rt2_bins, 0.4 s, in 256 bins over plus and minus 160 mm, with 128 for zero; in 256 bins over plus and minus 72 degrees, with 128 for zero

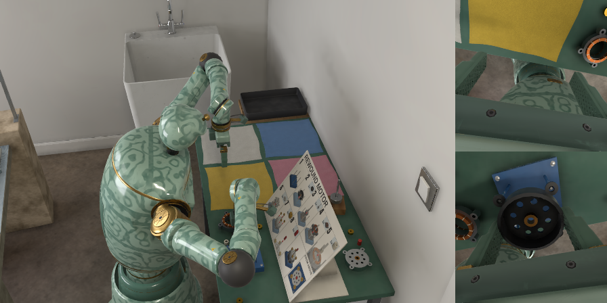R 353 -210 120, 0 0 -100, 1 -100 0, 76. L 323 131 200, 0 0 -100, 0 -100 0, 110. Base. Camera 196 -1238 1335, 8 77 -63, 99 -13 -2

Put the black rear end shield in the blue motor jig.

0 128 128 120 128 128 128 103 128 128 128 128 128 128 0 128 128 128
